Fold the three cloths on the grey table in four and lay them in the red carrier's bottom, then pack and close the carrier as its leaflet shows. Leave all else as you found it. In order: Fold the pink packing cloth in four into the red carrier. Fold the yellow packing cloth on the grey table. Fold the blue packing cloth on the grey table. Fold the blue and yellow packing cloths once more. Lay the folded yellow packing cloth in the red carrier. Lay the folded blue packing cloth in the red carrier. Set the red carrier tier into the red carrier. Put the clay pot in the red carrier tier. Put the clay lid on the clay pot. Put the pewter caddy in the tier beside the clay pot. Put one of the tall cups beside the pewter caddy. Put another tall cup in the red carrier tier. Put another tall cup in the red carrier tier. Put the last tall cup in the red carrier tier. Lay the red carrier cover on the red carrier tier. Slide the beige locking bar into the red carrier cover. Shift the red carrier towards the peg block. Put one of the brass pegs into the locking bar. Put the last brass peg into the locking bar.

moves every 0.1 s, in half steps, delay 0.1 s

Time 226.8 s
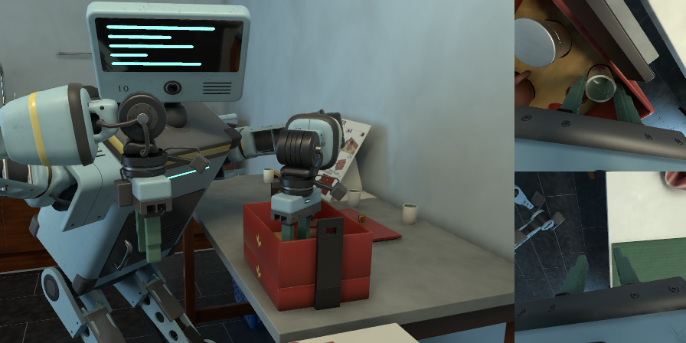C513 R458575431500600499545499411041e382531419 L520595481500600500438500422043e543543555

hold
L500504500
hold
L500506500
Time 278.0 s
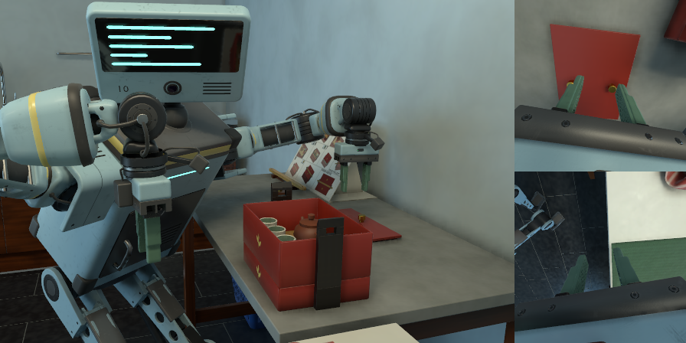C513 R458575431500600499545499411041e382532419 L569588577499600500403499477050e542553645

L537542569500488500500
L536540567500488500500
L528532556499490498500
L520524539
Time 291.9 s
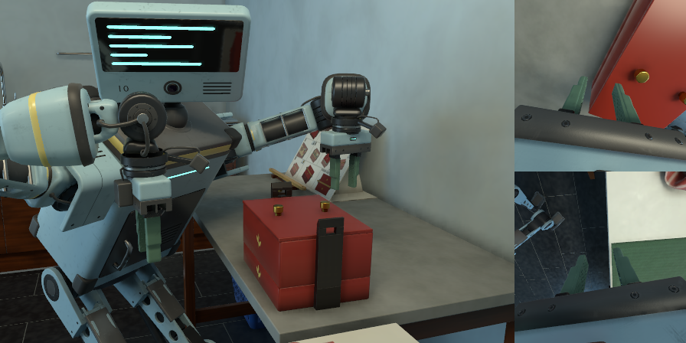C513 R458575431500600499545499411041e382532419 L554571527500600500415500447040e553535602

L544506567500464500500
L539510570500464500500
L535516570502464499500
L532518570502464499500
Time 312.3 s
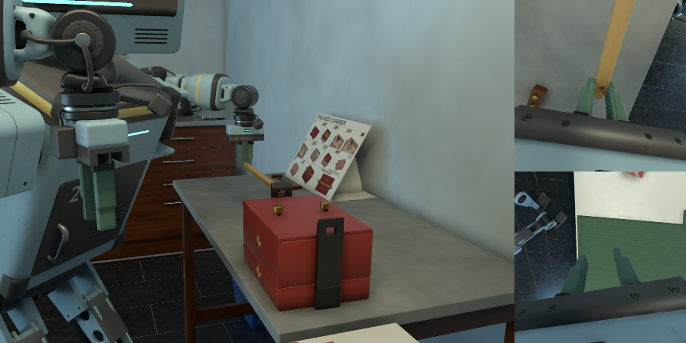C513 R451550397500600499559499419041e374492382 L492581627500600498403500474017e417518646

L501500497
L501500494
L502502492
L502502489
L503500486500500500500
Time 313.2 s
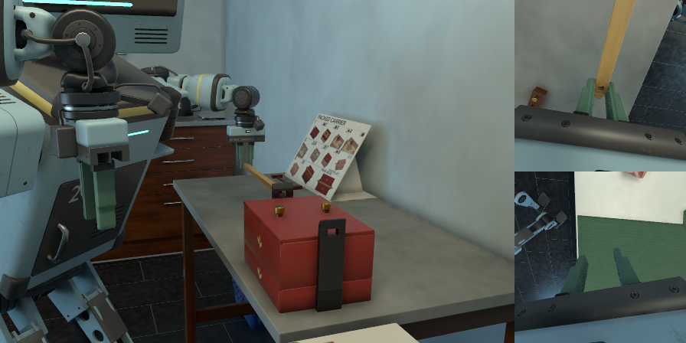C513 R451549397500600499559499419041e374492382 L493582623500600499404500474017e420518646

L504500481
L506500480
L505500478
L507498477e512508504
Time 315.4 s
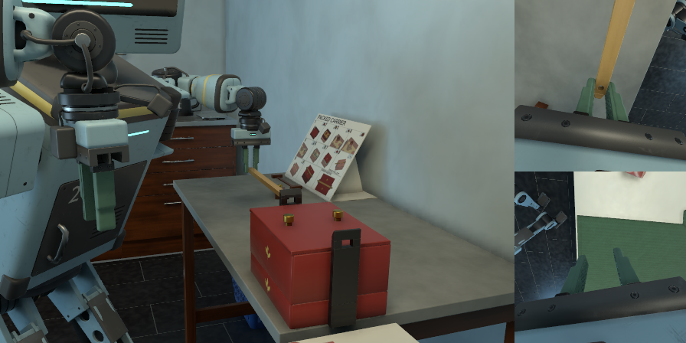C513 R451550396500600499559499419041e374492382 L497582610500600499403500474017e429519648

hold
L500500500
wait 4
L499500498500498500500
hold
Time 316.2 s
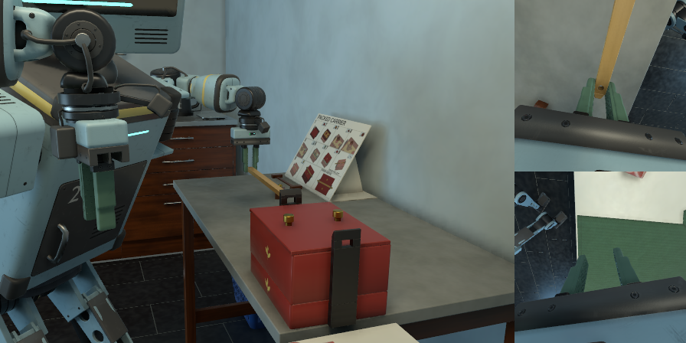C513 R451550397500600499559499419041e374492382 L496581611500600499403500474017e428519648

hold
L500498500502500499500
L500498500503498501500
hold
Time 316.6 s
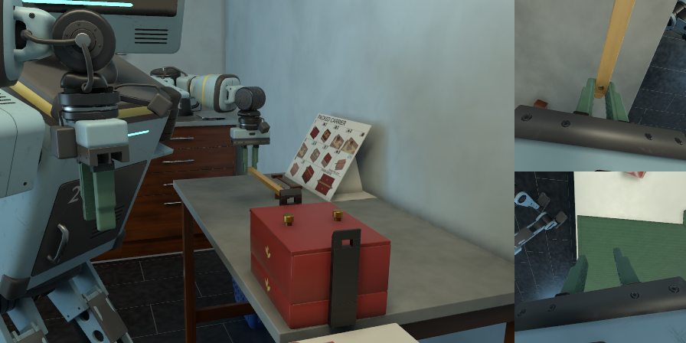C513 R451550397500600499559499419041e374492382 L496581611500600500404500473017e428518648

hold
hold
hold
L501500494
L502500489
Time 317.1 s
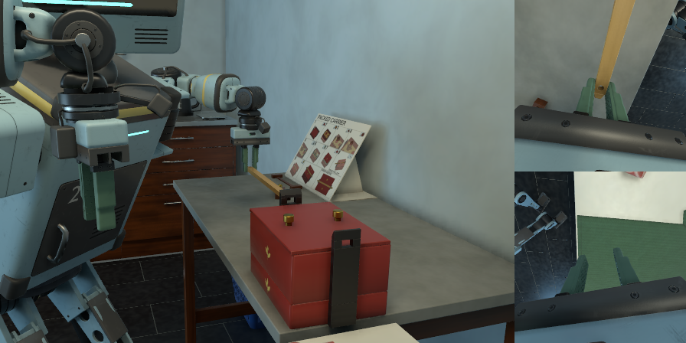C513 R451550397500600499559499419041e374492382 L496581611500600501404500473017e429518648

hold
L501500497
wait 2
L501500494
L504500491
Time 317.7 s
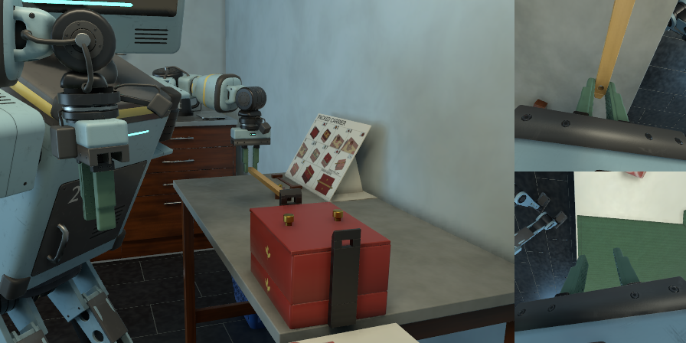C513 R451550397500600499559499419041e374492382 L497581610500600501404500473017e430518648

hold
L501500497
hold
hold
L501498494
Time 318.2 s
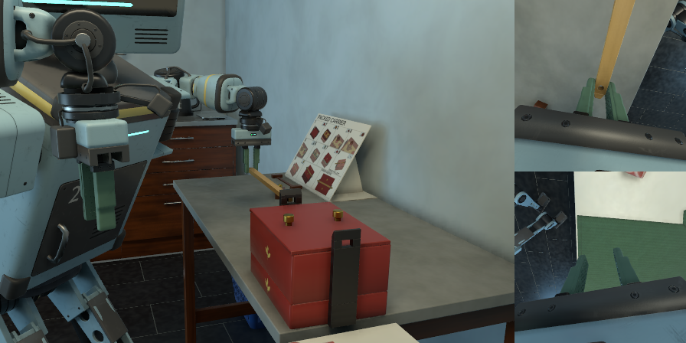C513 R451550397500600499559499419041e374492382 L497581608500600501404500473017e431518648

L502500492
L501500494e506508501
L501500497
hold
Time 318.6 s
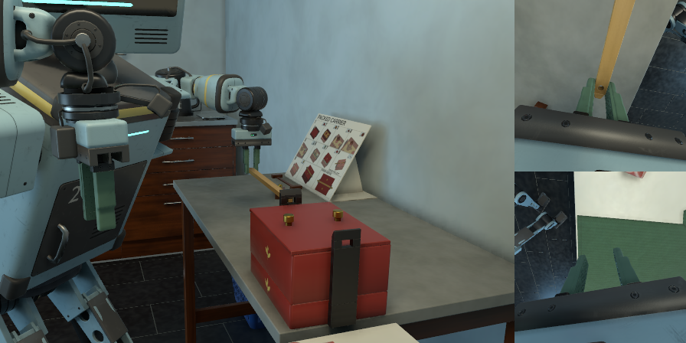C513 R451550397500600499559499419041e374492382 L497581607500600501404500473017e432519648

hold
L501500494
L504500491
L504500491
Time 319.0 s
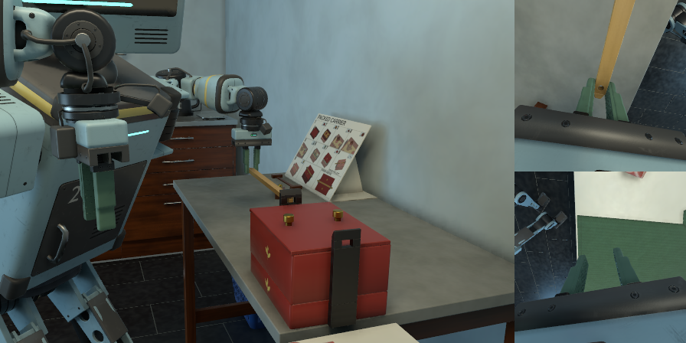C513 R451550397500600499559499419041e374492382 L497581607500600501404500473017e433520648

hold
L500498500
hold
hold
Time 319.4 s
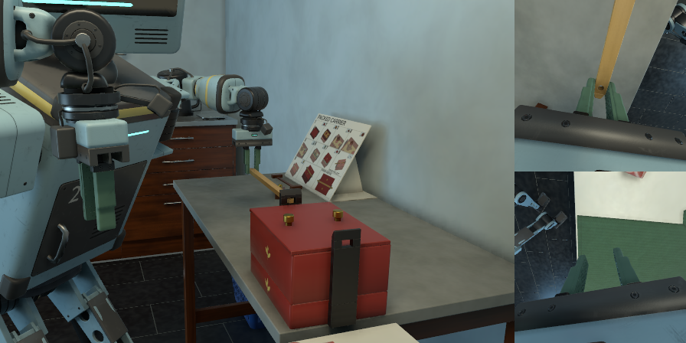C513 R451550397500600499559499419041e374492382 L498581606500600501404500473017e434520648

hold
L502500496
L502500492
L502500492
L502500492
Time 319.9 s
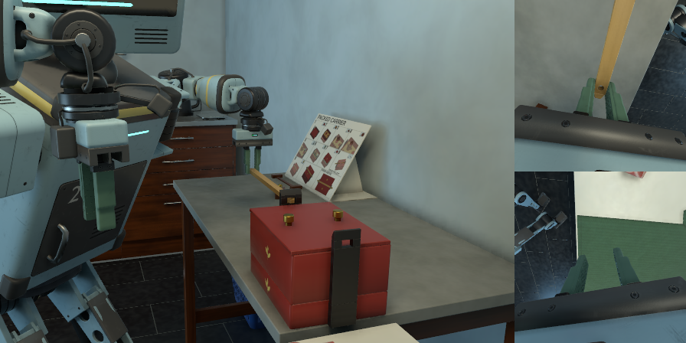C513 R451550397500600499559499419041e374492382 L498581605500600501404500473017e434520648

hold
L501500497
hold
hold
L503500493
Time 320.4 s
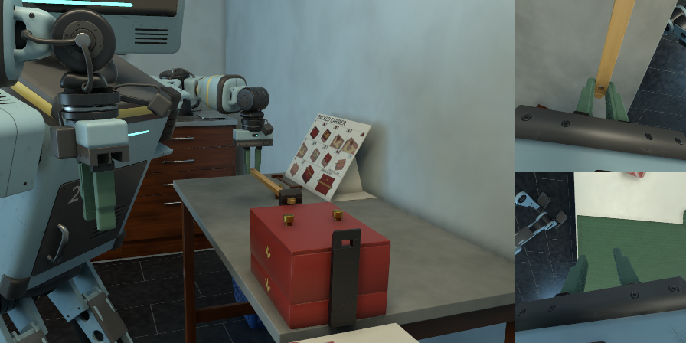C513 R451550397500600499559499419041e374492382 L498581604500600501404500473017e436520648

L505500485
L507500477
L508500471
L509500466
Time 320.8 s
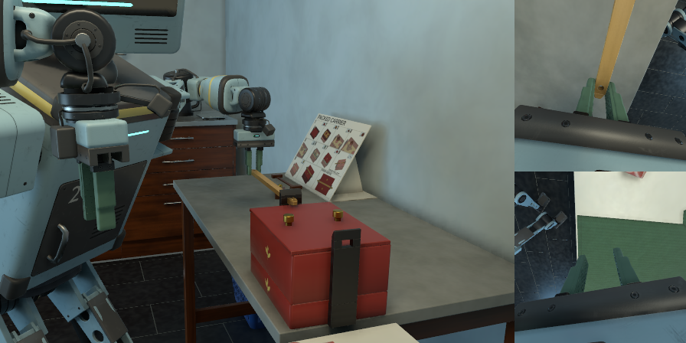C513 R451550397500600499559499419041e374492382 L499581600500600501404500472017e439520648

L509500466
L507500474
L505500482
L502500489
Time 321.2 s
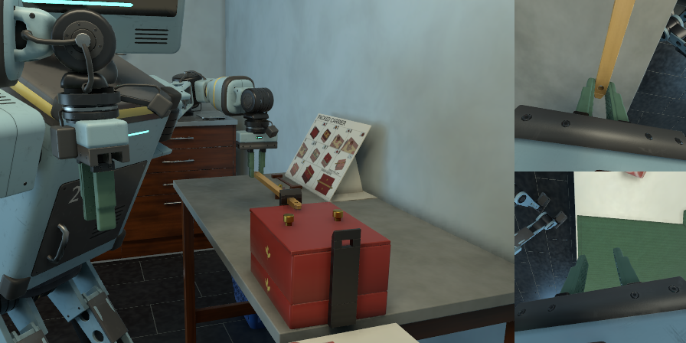C513 R451550397500600499559499419041e374492382 L501581594500600501404500473017e447522648

hold
hold
hold
L502498492
L505498482
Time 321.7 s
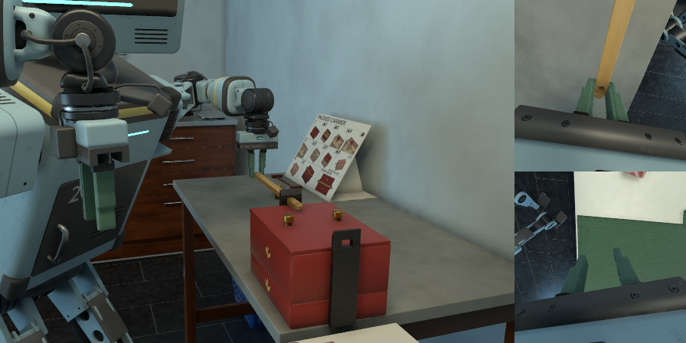C513 R451550397500600499559499419041e374492382 L501581593500600501404500473017e447522648

L510500470
L511502462
L512500459
L512500459
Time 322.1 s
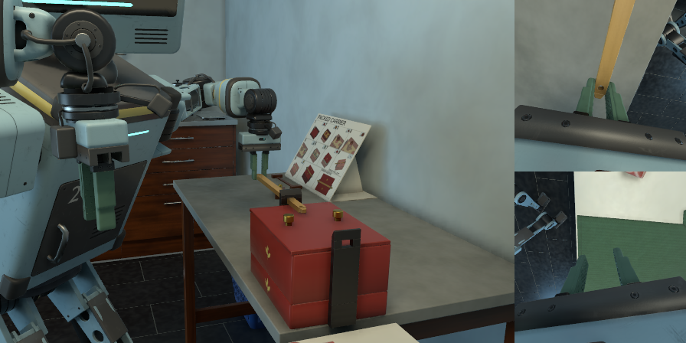C513 R451550397500600499559499419041e374492382 L504581585500600501404500473017e457525646

L512500459
L512500459
L510500468
L508500476
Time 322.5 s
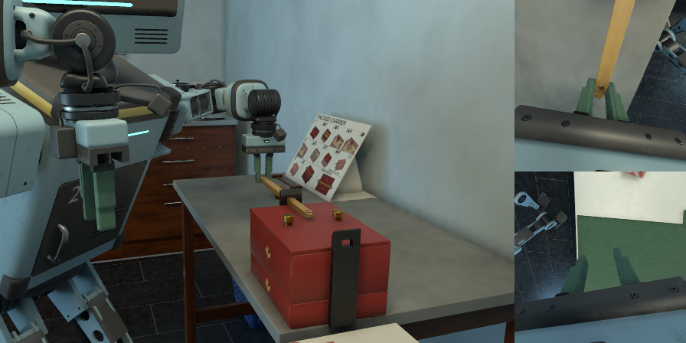C513 R451550397500600499559499419041e374492382 L506581577499600501404500473017e465529644

L503500486
hold
hold
hold
L504498491
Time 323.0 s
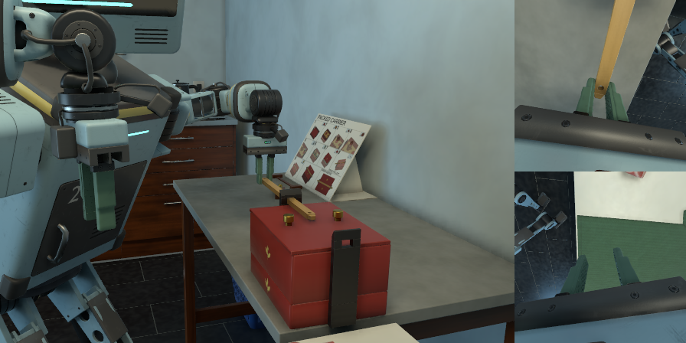C513 R451550397500600499559499419041e374492382 L506581575500600501404500472017e470531642

L506498480
L511500465
L513500456
L513500454
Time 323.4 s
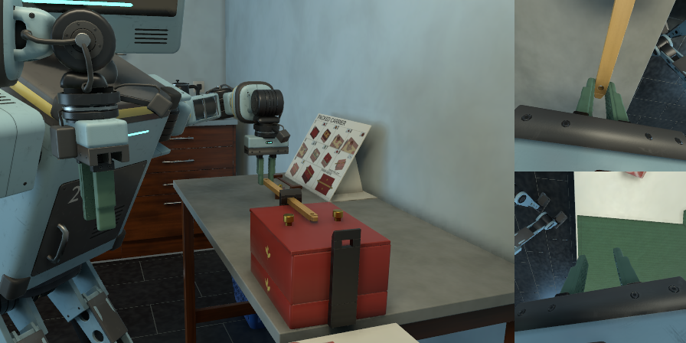C513 R451550397500600499559499419041e374492382 L508581569499600501404500472017e478535638

L515498453502500499500
L514498451
L514500451500502500500e551520458
L513500454
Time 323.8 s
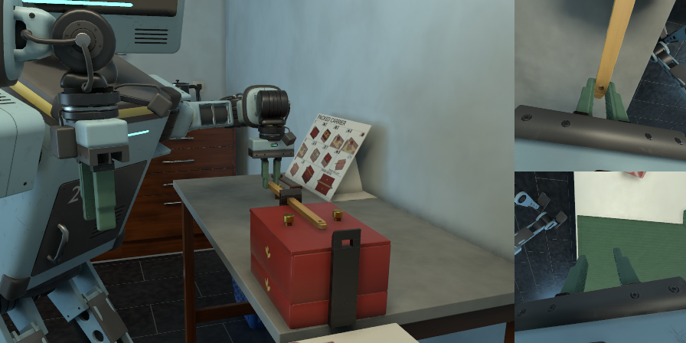C513 R451550397500600499559499419041e374492382 L510581560500600502404500473017e487540632

L513500454
L514500451
L513500454
L510500463
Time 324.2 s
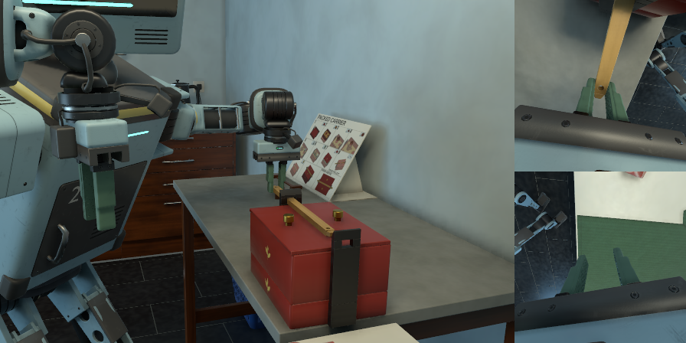C513 R451549397500600499559499419041e374492382 L513581550499600502404500473017e497544623

L507500474
L503500486
hold
L500500500
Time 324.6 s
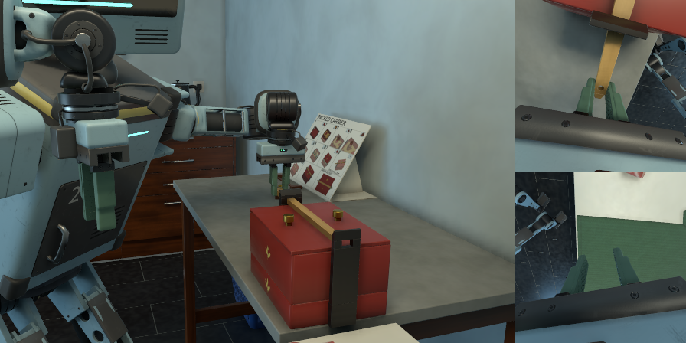C513 R451550397500600499559499419041e374492382 L515581544500600502404500473017e502546617

hold
hold
L501500497
hold
L502498496
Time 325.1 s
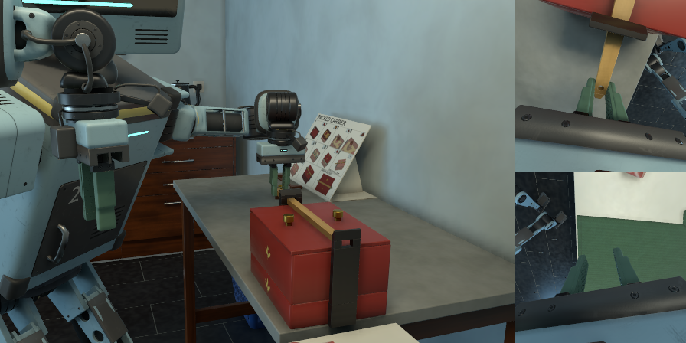C513 R451550397500600499559499419041e374492382 L515581544500600501404500473017e502546617

L502498496498500501500
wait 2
L500500500
hold
L501500497
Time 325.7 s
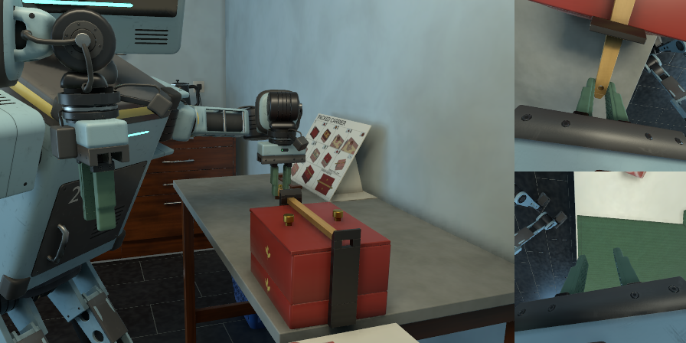C513 R451550397500600499559499419041e374492382 L515581543499600501404499473017e502546616

L501498494
L503498493
L503498493
hold
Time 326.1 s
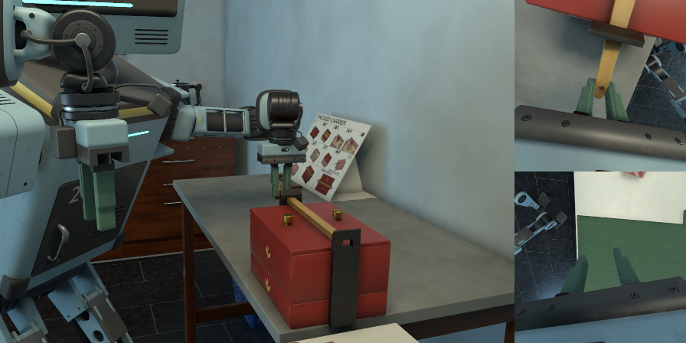C513 R451550397500600499559499419041e374492382 L516581542499600501404499473017e503546615

hold
hold
L501500494
L502500492
hold
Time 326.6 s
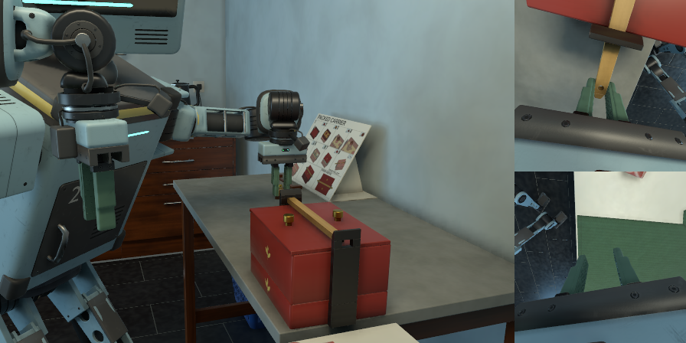C513 R451549397500600499559499419041e374492382 L516581541499600501404499473017e503546614

L501500497
hold
hold
L501500497
L503500493
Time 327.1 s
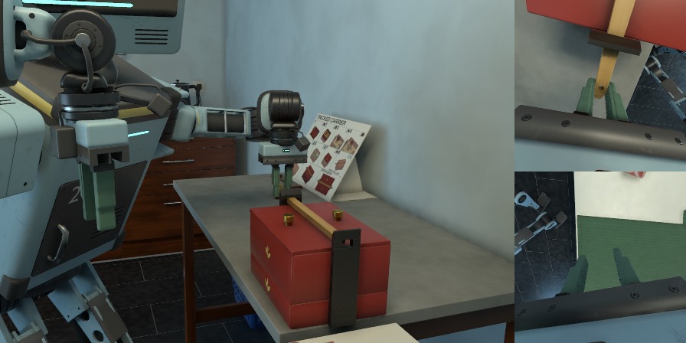C513 R451550397500600499559499419041e374492382 L516581541499600501404499473017e504547614

hold
hold
hold
L501498494
L502498489
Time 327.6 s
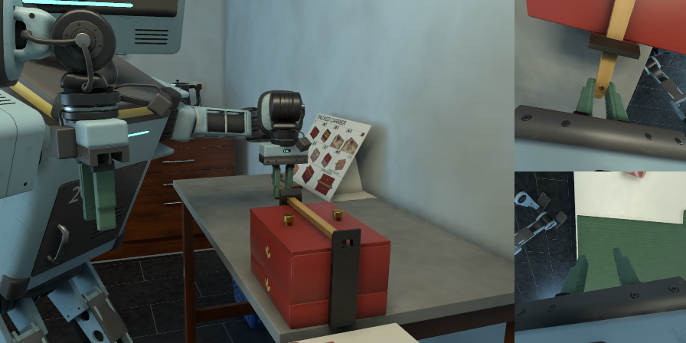C513 R451550397500600499559499419041e374492382 L516581540499600501404499473017e504547613

L502500492
hold
L500500500
hold
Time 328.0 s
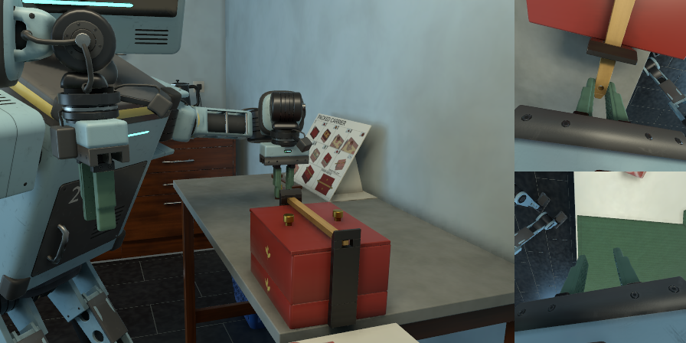C513 R451550397500600499559499419041e374492382 L517581538499600501404499473017e505547611

L501500497
L502500492
L503500486e506492491
L505500485
hold
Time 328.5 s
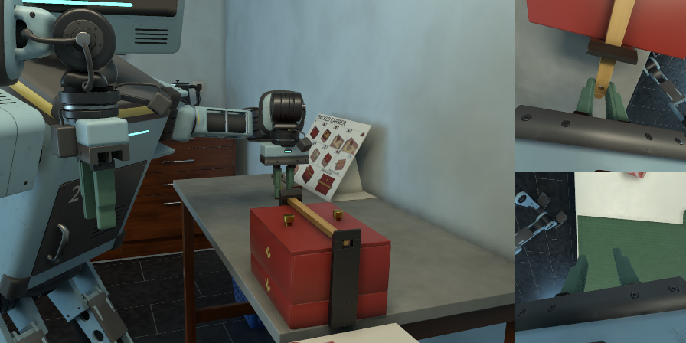C513 R451549397500600499559499419041e375492382 L517581538499600501404499473017e506546611

hold
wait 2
L499500498
L498500501
L497498502
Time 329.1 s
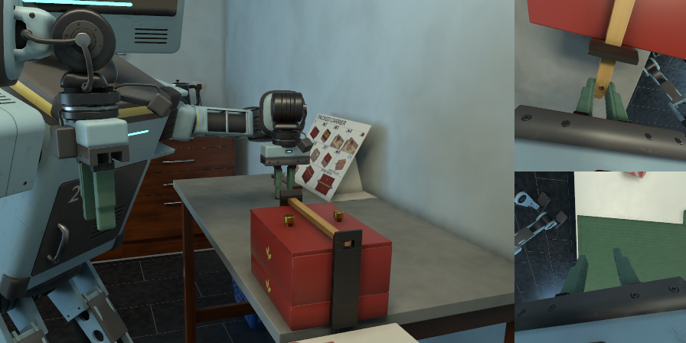C513 R451549397500600499559499419041e374492382 L517581537499600501404499473017e506546610

L497498502
hold
hold
hold
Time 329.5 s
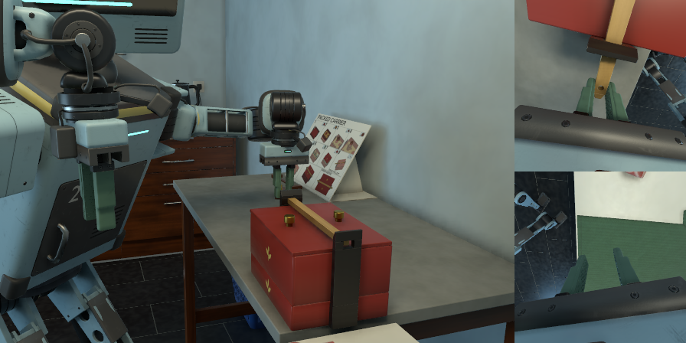C513 R451550397500600499559499419041e374492382 L517581537499600501404499473017e506546611

L499500498
hold
L499502498
hold
L499500498
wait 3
L501500497
L501500494
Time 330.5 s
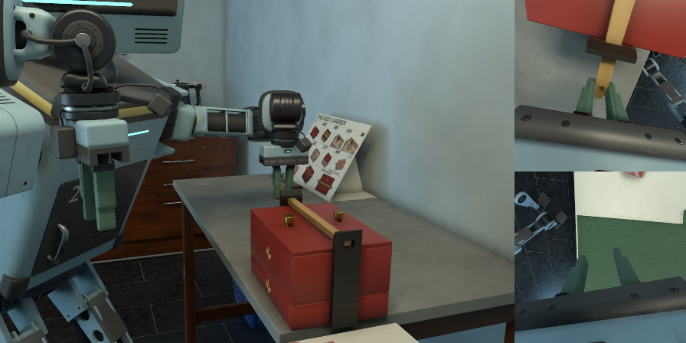C513 R451550397500600499559499419041e374492382 L517581537499600501404499473017e506546611

L501500494
hold
hold
hold
L501498497
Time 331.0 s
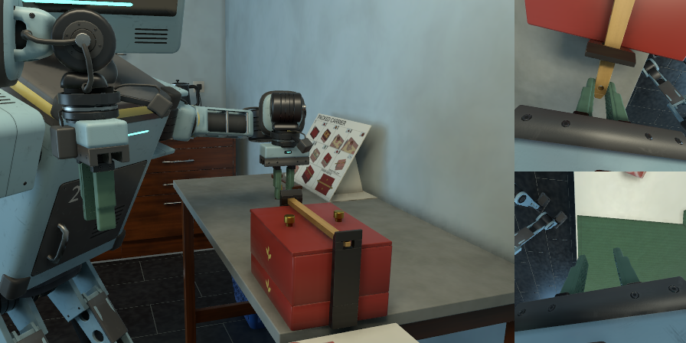C513 R451550397500600499559499419041e374492382 L517581536499600501404499473017e506546610

L501498494
hold
L499500498499502498500
L500500500
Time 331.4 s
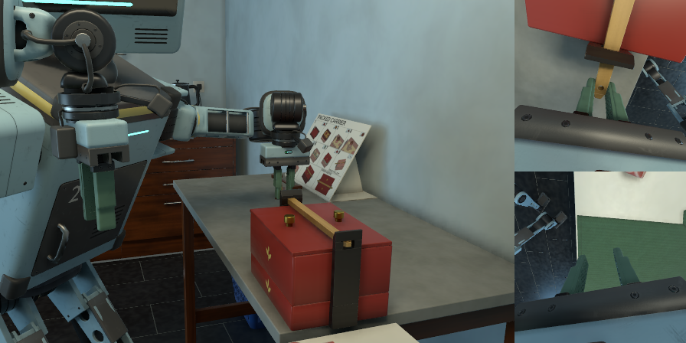C513 R451550397500600499559499419041e374492382 L517581536499600501404499473017e507546609

hold
L500500500498502501500
L501500494
L502500492
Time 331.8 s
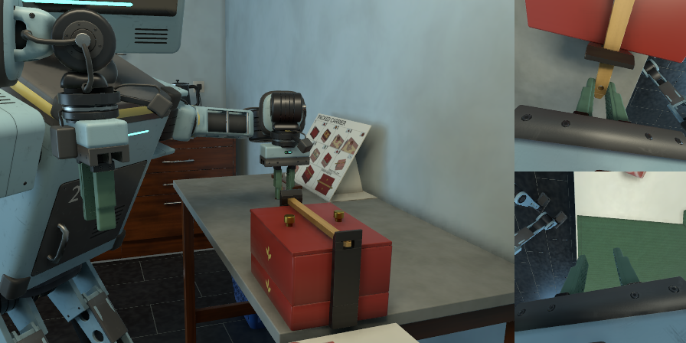C513 R451550397500600499559499419041e374492382 L517581536499600501404499473017e507546609

L500500493
hold
hold
hold
L501498494
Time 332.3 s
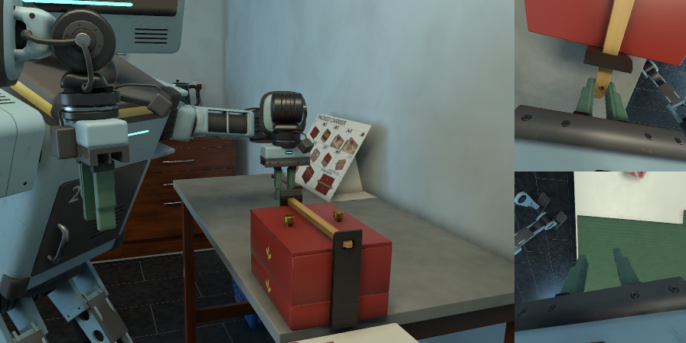C513 R451550397500600499559499419041e374492382 L517581535499600501404499473017e507547608

L502498492e504488495
L504500491e504484495
L502500492e504488495
Le502494496
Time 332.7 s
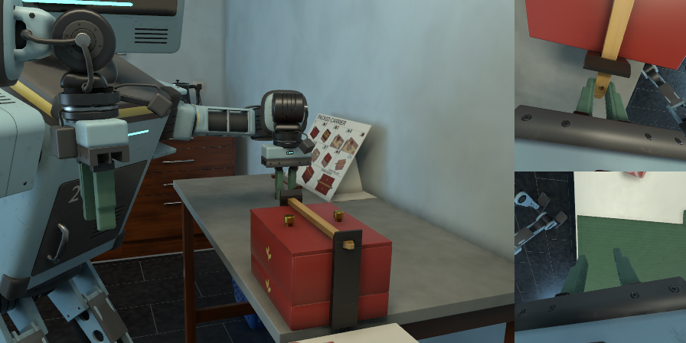C513 R451550397500600499559499419041e374492382 L518581533499600501404499473017e508545607

hold
hold
hold
L501500497
L501500494
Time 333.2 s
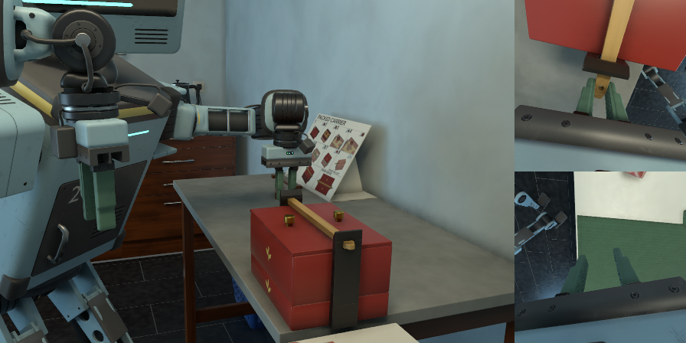C513 R451550397500600499559499419041e374492382 L518581533499600501404499473017e508544607

L502500492
L504500491
L502500489
L502500489
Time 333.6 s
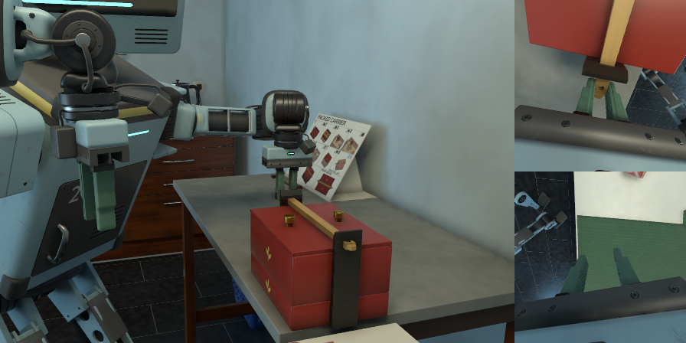C513 R451550397500600499559499419041e374492382 L518581531499600501404499473017e509544605

L502500492
L501500494
hold
hold
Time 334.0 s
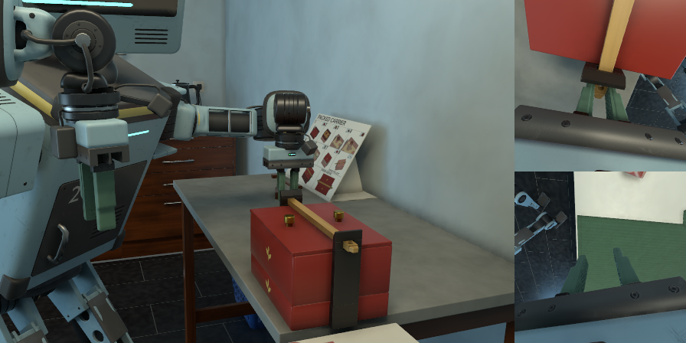C513 R451550397500600499559499419041e374492382 L519581529499600501404499473017e510545604

hold
L501500497
L501502497
hold
hold
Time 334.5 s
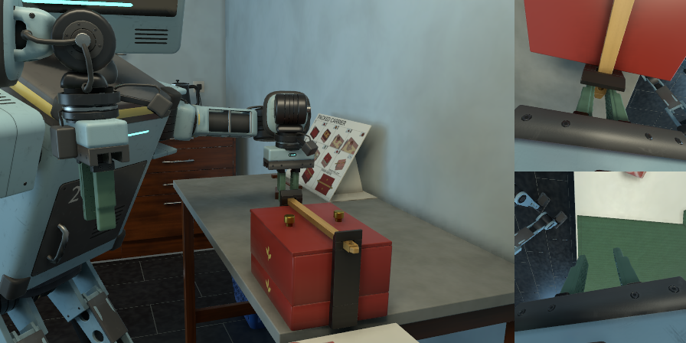C513 R451550397500600499559499419041e374492382 L519581529499600501404499473017e510545603

L500500500500502500506
hold
L500502500500500500526
hold
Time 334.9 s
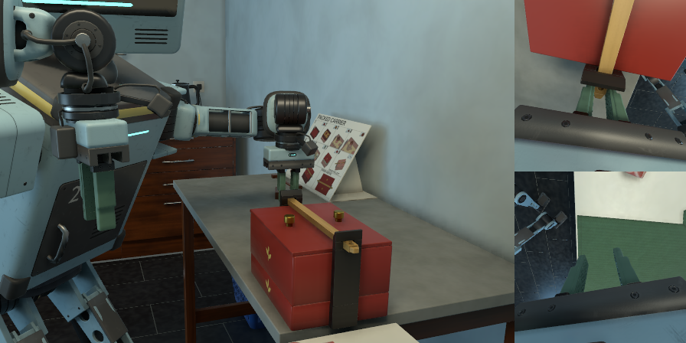C513 R451550397500600499559499419041e374492382 L519581529499600501404499473032e510545603

hold
hold
L500498500500500500526
L502494496
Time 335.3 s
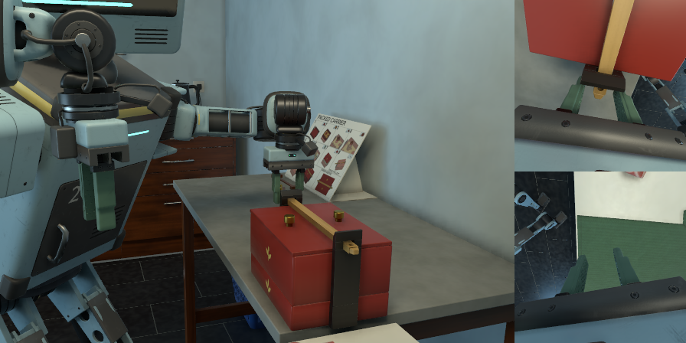C513 R451550397500600499559499419041e374492382 L519581529499600501404499473050e510545603

L505492492499498498500
L506494487
L505496482
L504498483
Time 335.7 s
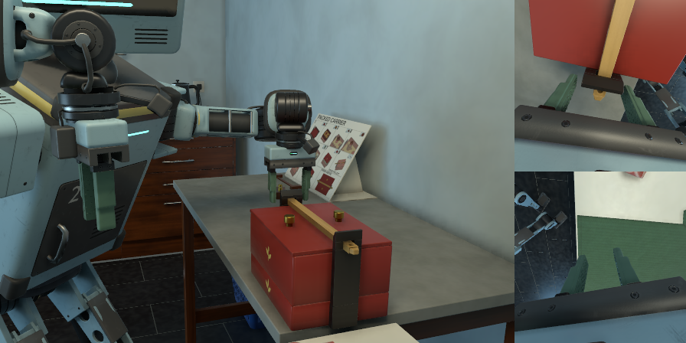C513 R451550397500600499559499419041e374492382 L520580527500600500404500472069e511545602

L504500488
L503500493
hold
hold
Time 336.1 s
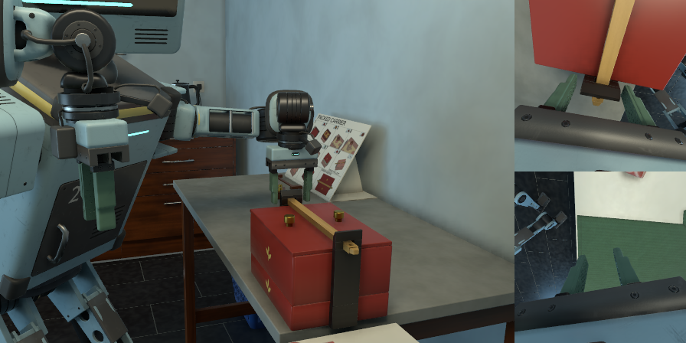C513 R451550397500600499559499419041e374492382 L520580525500600500404500472069e512545599

L498500501500500500492
hold
L500500500500500500492
hold
L500500500500500500492
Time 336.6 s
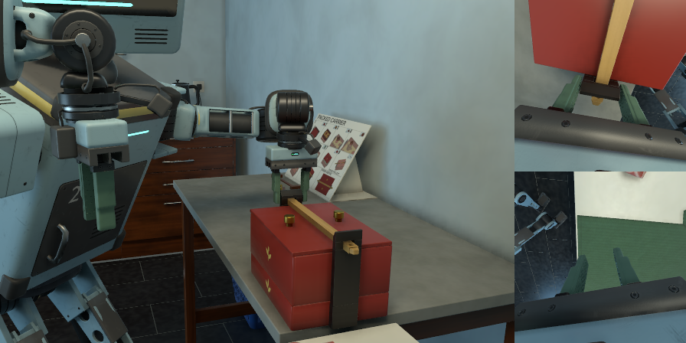C513 R451550397500600499559499419041e374492382 L520580525500600500404500472056e512545599

hold
L500500500498500501492
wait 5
L498500504
L495500508
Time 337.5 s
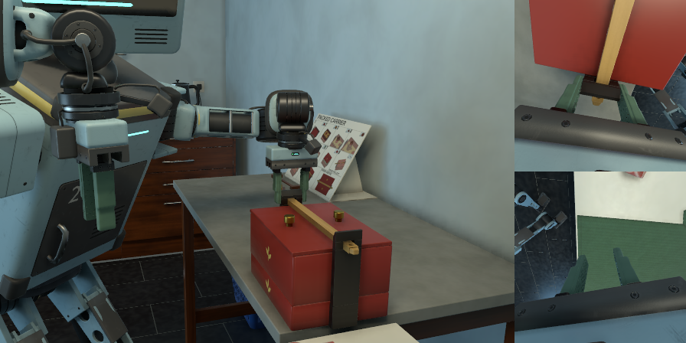C513 R451550397500600499559499419041e374492382 L520580525500600500404500472052e512545599

L496500512
L494500516500500500500
hold
hold
